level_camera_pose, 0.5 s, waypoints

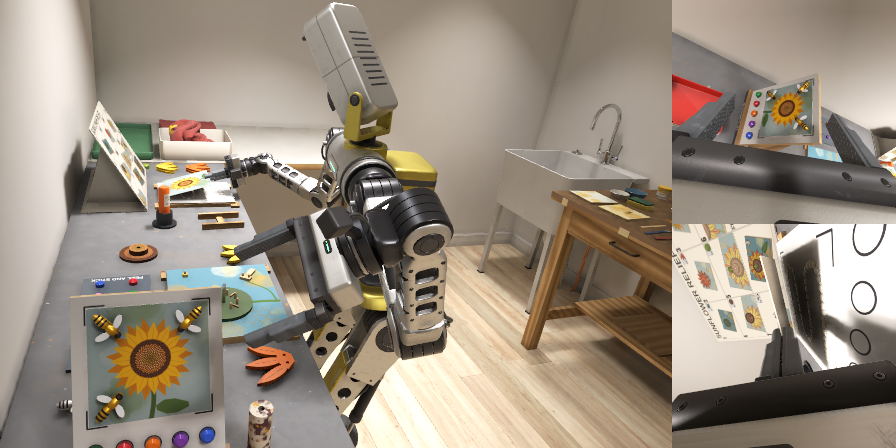R -386 588 1661, -91 26 -33, 25 97 9, 0. L -63 309 494, -86 51 -3, -27 -41 87, 110. Base. Camera 660, 5 39 92, 99 -12 0
R404647665409526467525597509000 L484577373414551497473459587110 B500500500

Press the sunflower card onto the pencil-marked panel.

R403649665409526467525596509000 L485577373414551498473459587110
